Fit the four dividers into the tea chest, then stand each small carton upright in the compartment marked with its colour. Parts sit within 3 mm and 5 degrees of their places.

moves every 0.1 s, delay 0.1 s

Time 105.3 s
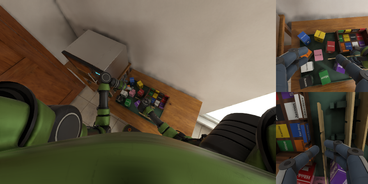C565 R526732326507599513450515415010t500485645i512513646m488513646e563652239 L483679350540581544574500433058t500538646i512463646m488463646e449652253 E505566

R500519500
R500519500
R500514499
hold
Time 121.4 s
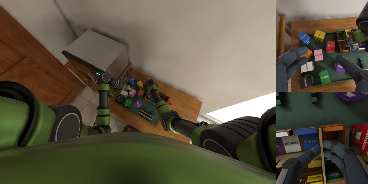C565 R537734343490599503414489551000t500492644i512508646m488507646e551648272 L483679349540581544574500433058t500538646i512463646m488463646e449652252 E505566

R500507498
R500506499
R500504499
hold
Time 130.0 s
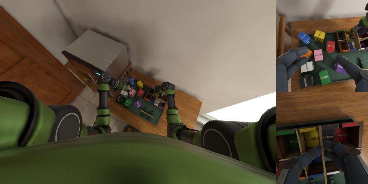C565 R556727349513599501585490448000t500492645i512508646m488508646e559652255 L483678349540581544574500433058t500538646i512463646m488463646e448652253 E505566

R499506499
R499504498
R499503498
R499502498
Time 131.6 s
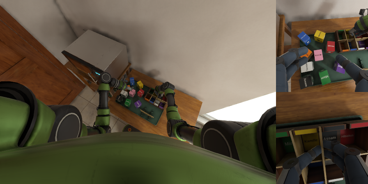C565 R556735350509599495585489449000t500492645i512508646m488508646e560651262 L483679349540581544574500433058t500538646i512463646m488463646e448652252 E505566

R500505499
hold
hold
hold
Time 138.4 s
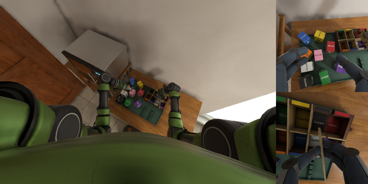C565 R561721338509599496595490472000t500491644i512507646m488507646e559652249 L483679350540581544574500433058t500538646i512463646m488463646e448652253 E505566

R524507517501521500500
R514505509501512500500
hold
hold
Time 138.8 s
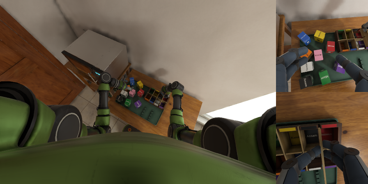C565 R568723343508600495586490450000t500491644i512507646m488507646e560652254 L483679349540581544574500433058t500538646i512463646m488463646e448652252 E505566

hold
R500500499500500499500t500513494m500488494
hold
hold
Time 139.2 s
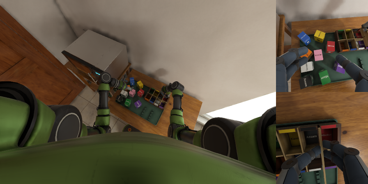C565 R569723343509599495586490450000t500491644i512507646m488507646e560652254 L483679349540581544574500433058t500538646i512463646m488463646e448652253 E505566

R499499499
R498497497504500498500
R497496496508501495500
R497498495508501495500
R498501497
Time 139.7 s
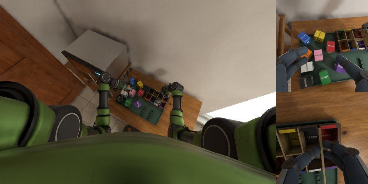C565 R568723343511599498586490449000t500491644i512507646m488507646e560652252 L483679349540581544574500433058t500538646i512463646m488463646e448652252 E505566

R499505498
R500507499
R500508499
R500507500
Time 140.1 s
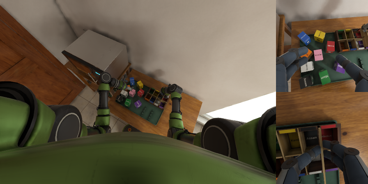C565 R568724343514599502585489448000t500491644i512507646m488507646e559652249 L483678350540581544574500433058t500538646i512463646m488463646e448652253 E505566

R500507499
R500507499
R500507499
R500507499
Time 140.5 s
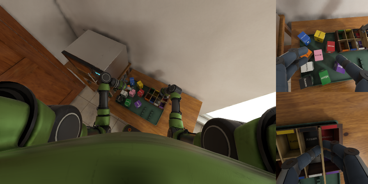C565 R568727343514599502585489448000t500491644i512507646m488507646e559652249 L483679349540581544574500433058t500538646i512463646m488463646e448652253 E505566

R500507499i500488494
R500507499
R499505499
R499504498
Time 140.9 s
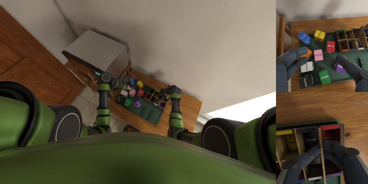C565 R568729343514599502585489448000t500491644i512507646m488507646e559652250 L483679349540581544574500433058t500538646i512463646m488463646e448652253 E505566

hold
R499502498
R500503499
R500505499499500501500
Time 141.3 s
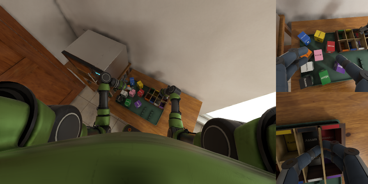C565 R568730342514599502585489448000t500491644i512507646m488507646e559652250 L483679349540581544574500433058t500538646i512463646m488463646e448652253 E505566

R500506500
R500507500498500501500
R501507500497500502500
R501507500497500502500
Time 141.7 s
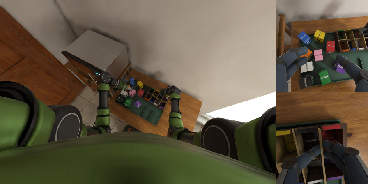C565 R568732342513599501585490448000t500491644i512507646m488507646e560652251 L483679349540581544574500433058t500538646i512463646m488463646e448652253 E505566

R501507500496500502500
R501507500496500502500
R501507500497500502500
R500507500
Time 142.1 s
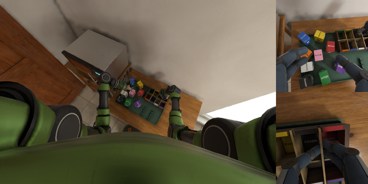C565 R568735343511599497585489449000t500491644i512507646m488507646e560652254 L483679349540581544574500433058t500538646i512463646m488463646e448652252 E505566

R500507500499500501500
R500506500
hold
hold
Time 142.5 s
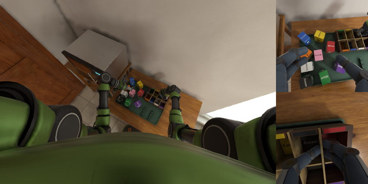C565 R568737343509599495585490449000t500491644i512507646m488507646e561651257 L483679349540581544574500433058t500538646i512463646m488463646e448652252 E505566

R500501499
hold
hold
Rt500506498i500494498m500494498 L490495502500497500500
R500500499t500499500i500499500m500499500 L479490505500494500500
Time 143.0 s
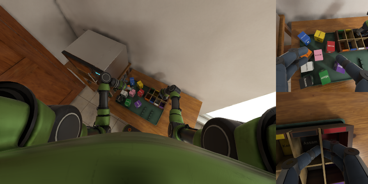C565 R568737343509599495585490449000t500491644i512507646m488507646e561651257 L483679350540581544574500433058t500538646i512463646m488463646e448652253 E505566

R500499499t500498500i500501500m500501500 L467485508500490500500
R500496499t500497500i500503500m500503500 L460482510500488500500
R499484499t500497500i500504500m500504500 L461482510500488500500
R497469500501499500500t500492500i500510500m500510500 L466484508500490500500
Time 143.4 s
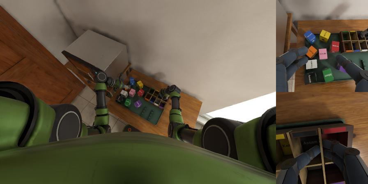C565 R568737343509599495585490449003t500489645i512508646m488508646e561651257 L475675352536581547580500439058t500538646i512463646m488463646e449652253 E505566

R488456506505494501500t500484500i500517500m500517500 L478490504
R477452513510487501500t500477501i500522501m500522501 L488494501
R461463522516480502500i500520500m500519500
R450478528521474503500i500513500m500513500
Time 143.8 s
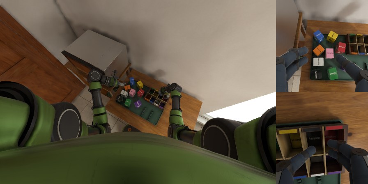C565 R566726345509600500588492453032t500474645i512523647m488523646e560652253 L466671354532581549584499446058t500538646i512463646m488463646e448652255 E505566

R442490533524470503500
R439496536526468504500
R438499537527468504500
R438500537527468504500
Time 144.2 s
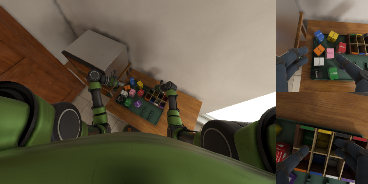C565 R549720355503597525598502481055t500464646i512536647m488536646e559652253 L466671354532581550585499447058t500538646i512463646m488463646e448652255 E505566

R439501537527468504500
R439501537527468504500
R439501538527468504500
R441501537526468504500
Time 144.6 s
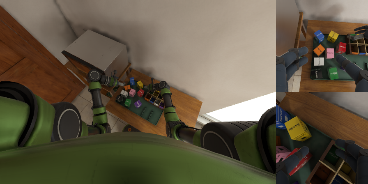C565 R529721368486586549598506517056t500463646i512536647m488536646e558651260 L466671354532581550585500447058t500538646i512463646m488463646e448652255 E505566

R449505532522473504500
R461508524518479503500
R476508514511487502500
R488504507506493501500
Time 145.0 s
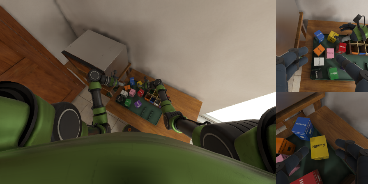C565 R512722379466571562588502547056t500463646i512536647m488536646e555647274 L466671354532581550585499447058t500538646i512463646m488463646e449652255 E505566

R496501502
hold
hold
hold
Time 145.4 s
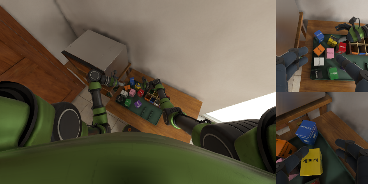C565 R509723381461567563585500552056t500463646i512536647m488536646e554646279 L466671354532581550585499447058t500538646i512463646m488463646e449652255 E505566

R496495490497500504500
R492492481495500508500
R489493476494500511500
R490498477495500510500
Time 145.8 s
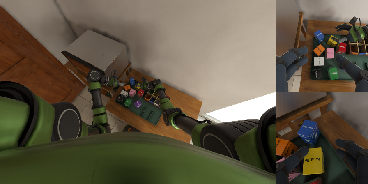C565 R508722379459567562585504552056t500463646i512536647m488536646e555646277 L466671354532581549585499447058t500538646i512463646m488463646e449652254 E505566

R493501485496500507500
hold
hold
hold
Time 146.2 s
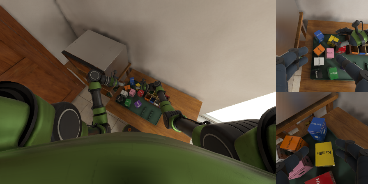C565 R505722374453566558584514552056t500463646i512536647m488536646e555647274 L466671354532581550585499447058t500538646i512463646m488463646e448652255 E505566

hold
hold
R500505498
R500511498
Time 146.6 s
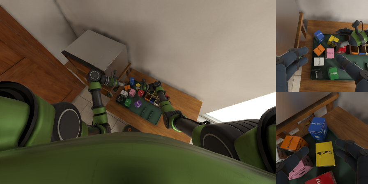C565 R505722373453566558584514552056t500463646i512536647m488536646e555647274 L466671354532581550585499447058t500538646i512463646m488463646e449652255 E505566

R500518498
R501521499
R501522499
R501520499
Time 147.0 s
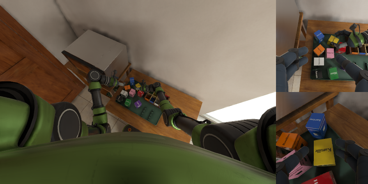C565 R505728373453566558584514552056t500463646i512536647m488536646e555646277 L466671354532581550585499447058t500538646i512463646m488463646e449652255 E505566

R500514499
hold
R500502499
hold
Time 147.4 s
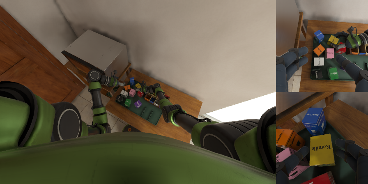C565 R505732373453566558584514552056t500463646i512536647m488536646e554644282 L466671354532581550585499447058t500538646i512463646m488463646e449652255 E505566

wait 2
Rt500505500i500495500m500495500
hold
Rt500505500i500495500m500495500
Rt500505500i500495500m500495500
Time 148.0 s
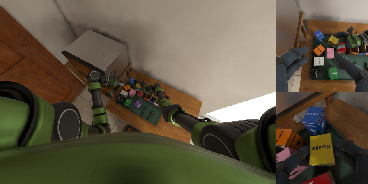C565 R505732373453566558584514552050t500466646i512533647m488533647e554644282 L466671354532581550585499447058t500538646i512463646m488463646e449652255 E505566

Rt500505500i500495500m500495500
Rt500502500i500499500m500499500
Rt500504499i500498499m500496499
Rt500505498i500498499
